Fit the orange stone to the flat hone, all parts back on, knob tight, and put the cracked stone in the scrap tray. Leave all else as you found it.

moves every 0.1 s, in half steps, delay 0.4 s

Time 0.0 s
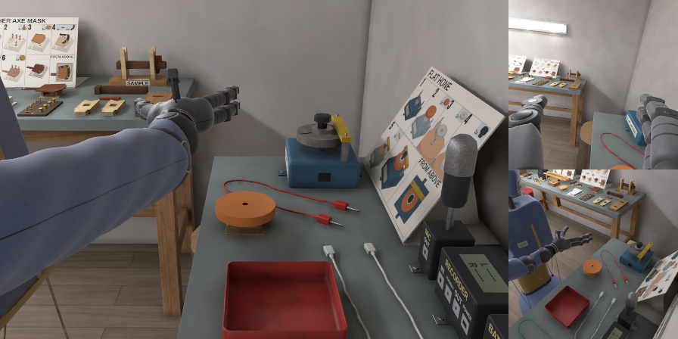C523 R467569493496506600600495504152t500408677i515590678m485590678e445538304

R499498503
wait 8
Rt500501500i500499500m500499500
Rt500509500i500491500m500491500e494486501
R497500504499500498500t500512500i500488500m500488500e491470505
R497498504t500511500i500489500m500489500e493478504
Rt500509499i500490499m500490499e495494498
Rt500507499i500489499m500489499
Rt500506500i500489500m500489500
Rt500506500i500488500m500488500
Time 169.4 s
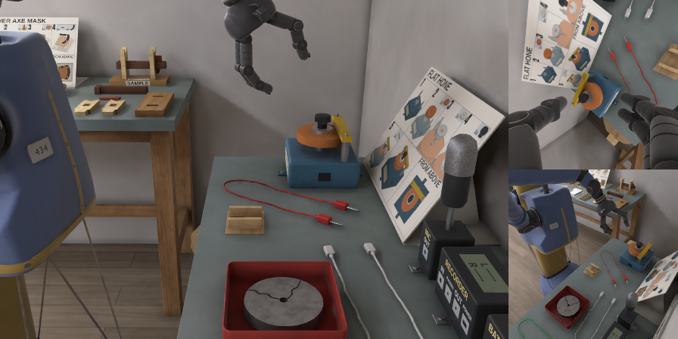C523 R514559529553583519425556466089t500443676i515555678m485555678e424473416

hold
hold
hold
hold
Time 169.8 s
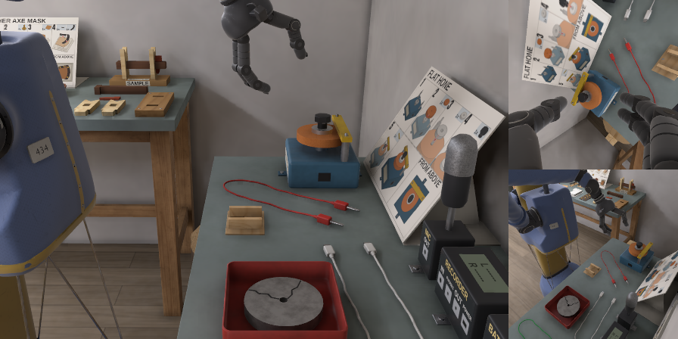C523 R513559528553583519425556466089t500443676i515555678m485555678e423473415

hold
hold
hold
hold
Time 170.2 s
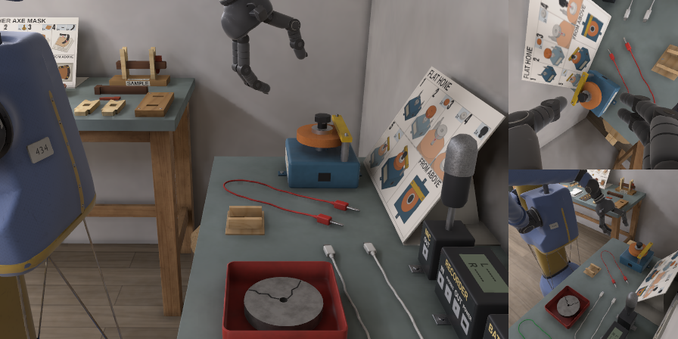C523 R513559528553583519425556466089t500443676i515555678m485555678e423473415

hold
hold
hold
hold
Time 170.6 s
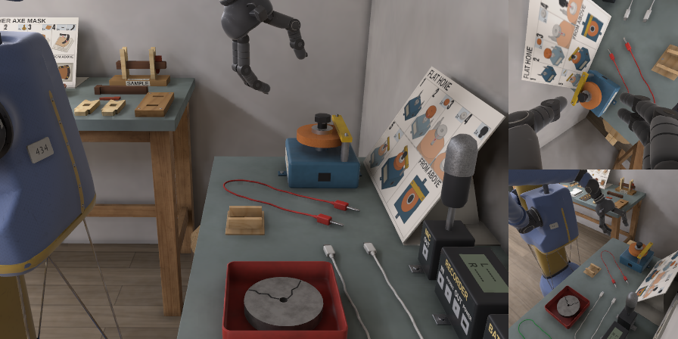C523 R513559528553583519425556466089t500443676i515555678m485555678e423473415

done
